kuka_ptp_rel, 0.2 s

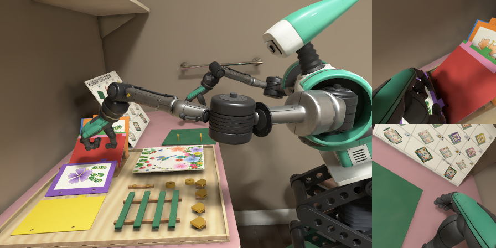R joints 74 69 -38 118 61 -85 42, 572 -295 58, -1 -1 -100, 100 -6 -1, 96, tips 15 -10 124, 21 104 125, 4 104 125, -12 104 122, -28 103 103. L joints 117 42 -87 70 78 -60 46, 765 219 77, 5 -26 -97, -98 -17 -1, 16, tips 17 -25 106, 17 -69 108, 6 -44 74, -10 -40 66, -21 -39 60. Torso joints 84. Base. Camera 288 1040 385, 23 -94 -26, -97 -22 -7

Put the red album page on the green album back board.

R: PTP_REL {A1 0.64, A2 -0.95, A3 -0.35, A4 0.08, A5 -0.64, A6 -1.04, A7 0.31}
L: PTP_REL {A1 -0.29, A2 0.39, A3 0.16, A4 -0.27, A5 0.45, A6 0.35, A7 -0.66}
SET_base({forward 2.2, left 15.6, turn_left 1.12})
